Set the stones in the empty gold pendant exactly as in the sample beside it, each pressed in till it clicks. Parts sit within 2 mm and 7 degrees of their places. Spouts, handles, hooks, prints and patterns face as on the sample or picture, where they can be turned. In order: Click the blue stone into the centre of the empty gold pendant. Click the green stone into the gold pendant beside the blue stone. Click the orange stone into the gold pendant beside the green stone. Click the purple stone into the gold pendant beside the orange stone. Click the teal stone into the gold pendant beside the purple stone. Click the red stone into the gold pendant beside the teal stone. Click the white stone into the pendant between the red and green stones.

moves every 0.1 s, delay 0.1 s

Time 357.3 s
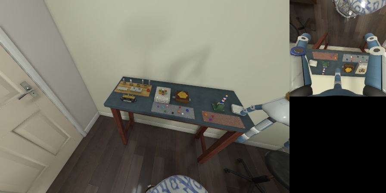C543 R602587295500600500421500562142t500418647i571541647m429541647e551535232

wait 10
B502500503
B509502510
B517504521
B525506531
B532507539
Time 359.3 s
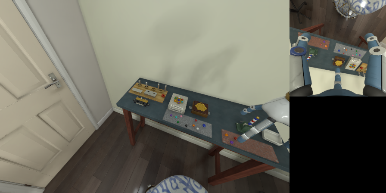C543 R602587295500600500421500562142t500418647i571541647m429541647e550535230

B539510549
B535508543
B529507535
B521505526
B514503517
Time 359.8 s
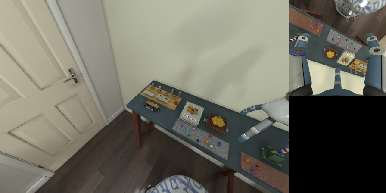C543 R602587295500600500421500562142t500418647i571541647m429541647e551535231

hold
hold
hold
hold
hold
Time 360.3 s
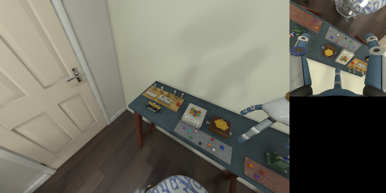C543 R602587295500600500421500562142t500418647i571541647m429541647e551535232

hold
hold
R501503501500499500500t500505500i495497500m505497500
R503507502500498500500t500511500i491495500m509495500
R505510504500498500500t500512500i490494500m510494500
R506514505500497500500t500510500i491495500m509495500
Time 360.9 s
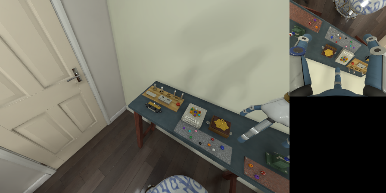C543 R603589295500600500420500561136t500423647i566538647m434538647e552535232

R507518506500496500500t500507500i491495500m509495500
R508521506500495500500t500505500i491495500m509495500
R508523507500495500500t500505500i491495500m509495500
R508524507500495500500t500506500i491495500m509495500
R508526506501495500500t500507500i491495500m509495500
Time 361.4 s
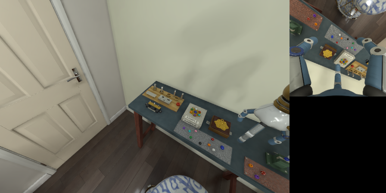C543 R606599299500600500416500554107t500436647i552530647m448530647e554536236

R508526506501495500500t500508500i491495500m509494500
R507527506500495500500t500508500i490494499m510494499
R507528506500495499500t500508500i490494495m510494495
R507529506500494499500t500508500i490494491m511494491
R507529506500494500500t500508500i489494487m511494487
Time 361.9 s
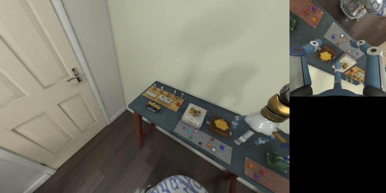C543 R611614302500600500411500546077t500447647i538522646m462522646e558537242

R507531506501495500500t500510495i490494490m510495490
R506532505501495500500t500512490i491495494m509495494
R506532505500495500500t500512488i491495498m509495498
R506532505500495500500t500512490i495497499m505497499
R506530505501496499500t500509495i496498500m504498500
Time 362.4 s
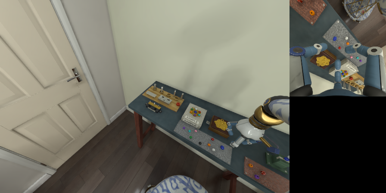C543 R614631305499600500407500536043t500464638i523513633m477513633e564539250

R504525503501497499500t500507498i498499500
R503519502500497500500t500505499m501499500
R502513502500498500500t500505499
R501507501t500497501m501499499
Rt500503500m501500500
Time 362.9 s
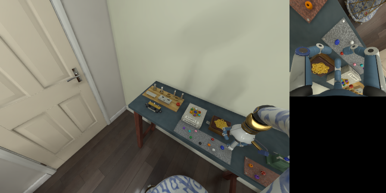C543 R617644307500600500405500530030t500475633i519511633m481511633e569542255

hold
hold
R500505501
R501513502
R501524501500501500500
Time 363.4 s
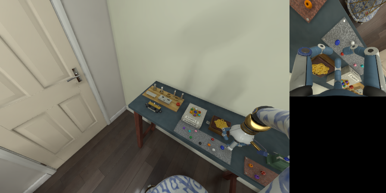C543 R617646308500600500405500530028t500478633i519511633m481511633e569542256

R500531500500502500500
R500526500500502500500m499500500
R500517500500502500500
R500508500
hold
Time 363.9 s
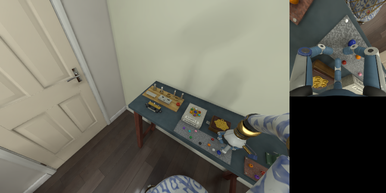C543 R617659308499600500406500533028t500478633i519511633m481511633e574546261

hold
hold
R497498497
R492497494
R485497489
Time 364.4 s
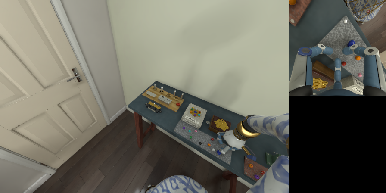C543 R616659307500600500406500533028t500478633i519511633m481511633e573545261

R481499486
R484501487
R490503492500500500500
R496502497
R499501499
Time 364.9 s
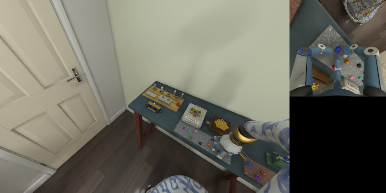C543 R609659302500600500406500533028t500478633i519511633m481511633e569542256

hold
hold
R500507500500498500500t500503500i498498500m503498500
R500512500500497500500t500505500i496497500m504497500
R500509500500498500500i496497500m505497500
R499502500t500504500i495498500m505497500
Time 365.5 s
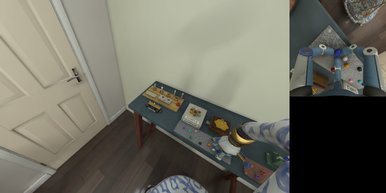C543 R609663301500600500405500531022t500482633i517509633m483509633e570543258

Rt500504500i495498500m505498500
Ri498499500m505497500
Rt500499500i498499499m502499499
Rt500502498i494497496m506497496
Rt500502497
Rt500504497m506497496
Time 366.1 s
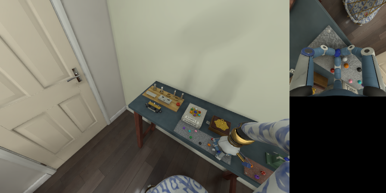C543 R608663302500600500405500530015t500484633i514508633m487507633e570543258

R500499500t500504498
R501494501i494497497
R502488503500501500500i493497496m507497496
R505482509500504500500t500505497i493496495m507496495
R509478518500506500500
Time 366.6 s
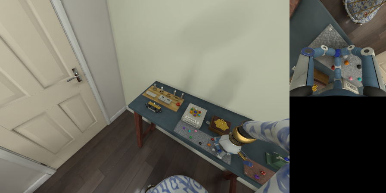C543 R609659303500600500405500532015t500485632i514508633m487507633e569543257

R514479528500507500500t500506497i491495494m509495494
R519483535500508500500
R521489539500508500500t500507496i490495493m510494493
R521494541500508500500i489494493e512518529
R521497541501508500500t500508495i488494492m511493492e513521531
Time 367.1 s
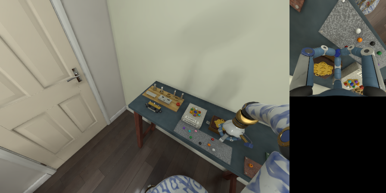C543 R618650320500600500411500545014t500485633i514507633m487507633e573546264

R521498540501507500500m512493491
R520500536501507500500t500509495i487493491m513492491
R516501531501507499500
R511502522501507499500t500510493i486492489m514492489
R507503513501506500500
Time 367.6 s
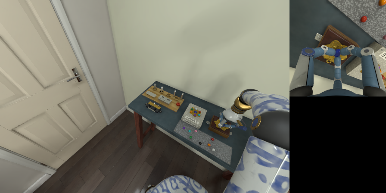C543 R628649339500600500418500557014t500485633i514507633m487507633e580559279

R503503506500503500500
hold
hold
R500499499
hold
